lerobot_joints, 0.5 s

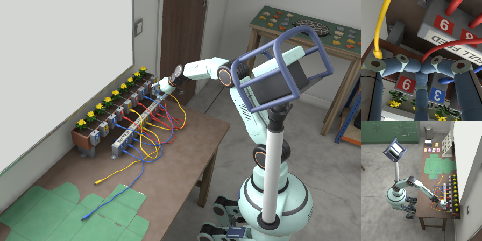R joints 23 29 86 42 21 -140, 648 -230 119, 62 -6 -78, 11 99 1, 0, tips 0 -10 134, 4 3 135, -6 4 133. Torso joints 137. Base. Camera -55 1090 1228, 29 -70 -65, -89 -44 8
{"j1.pos": 23.2, "j2.pos": 28.8, "j3.pos": 86.2, "j4.pos": 41.6, "j5.pos": 21.4, "j6.pos": -139.5, "grip.pos": 0, "thumb_x.pos": 0.0, "thumb_y.pos": -10.1, "thumb_z.pos": 133.6, "index_x.pos": 3.5, "index_y.pos": 2.9, "index_z.pos": 134.5, "middle_x.pos": -6.4, "middle_y.pos": 3.6, "middle_z.pos": 133.2, "t1.pos": 137.0, "forward.pos": 0.0, "left.pos": 0.0, "turn_left.pos": 0.0}

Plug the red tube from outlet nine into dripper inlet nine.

{"j1.pos": 23.0, "j2.pos": 29.7, "j3.pos": 84.9, "j4.pos": 40.7, "j5.pos": 21.6, "j6.pos": -138.5, "grip.pos": 11, "thumb_x.pos": 0.0, "thumb_y.pos": 8.9, "thumb_z.pos": 117.6, "index_x.pos": -21.5, "index_y.pos": -12.1, "index_z.pos": 106.5, "middle_x.pos": 14.6, "middle_y.pos": -8.4, "middle_z.pos": 110.2, "t1.pos": 136.9, "forward.pos": 0.0, "left.pos": 0.0, "turn_left.pos": 0.0}
